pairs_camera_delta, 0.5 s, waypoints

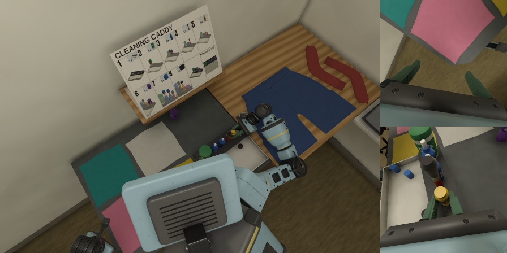R 233 40 1224, -63 58 51, -46 -81 35, 27. L -334 475 911, -1 40 92, 85 48 -20, 110. Base. Camera 1210, 0 -40 -92

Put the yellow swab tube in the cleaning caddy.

R: position x=-1 y=+5 z=+12 rotation rx=+0.1 ry=+0.0 rz=+0.0 grip=-3 | L: position x=+0 y=+0 z=+0 | base forward=+0 left=+0 turn_left=+0.0
